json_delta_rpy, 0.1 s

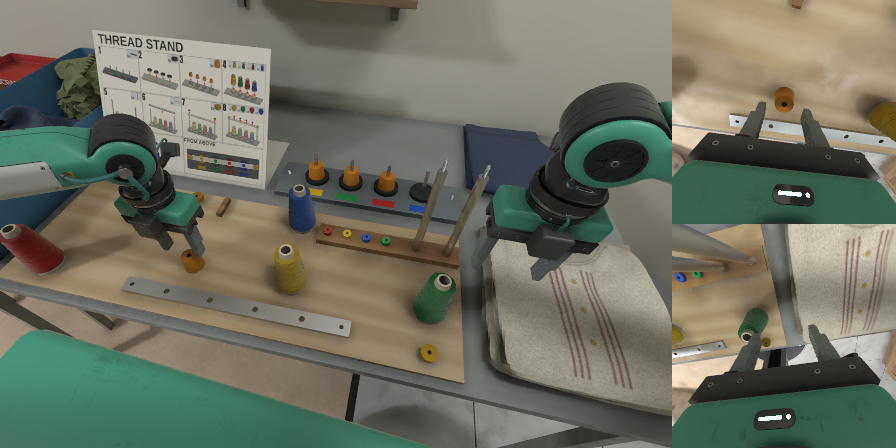R 422 -137 166, -1 0 -100, 3 -100 0, 70. L 384 384 73, 0 0 -100, 5 -100 0, 52. Base. Head 15 50. Camera 128 38 537, 62 15 -77, 25 -97 1

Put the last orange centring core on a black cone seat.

{"left": {"position": {"x": 0.6, "y": 0.3, "z": -13.3}}}
